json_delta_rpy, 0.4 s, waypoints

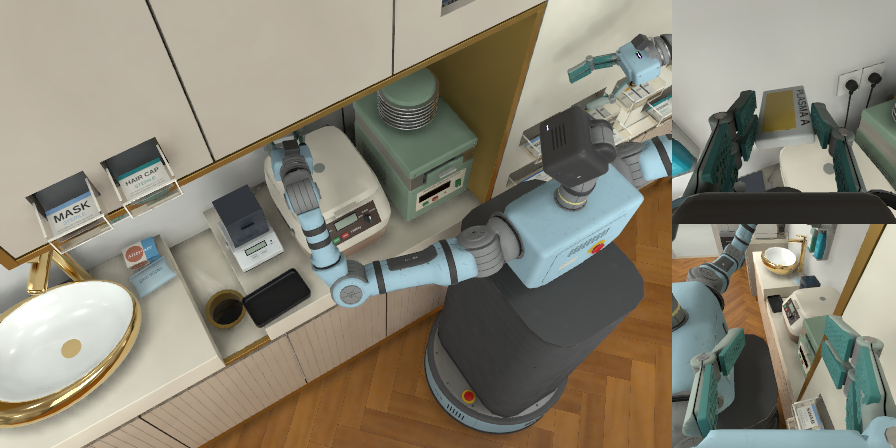R 192 -155 1350, 25 88 -41, 97 -25 5, 77. L 486 456 1310, 94 -23 -25, -27 -95 -15, 54. Camera -365 711 2390, 46 -19 -87, -49 -87 -7

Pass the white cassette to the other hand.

{"right": {"position": {"x": -0.1, "y": -0.2, "z": 0.1}}, "left": {"position": {"x": -29.7, "y": -148.1, "z": 22.3}, "rotation": {"roll": 1.2, "pitch": -4.1, "yaw": -22.4}, "grip": 0.37}}
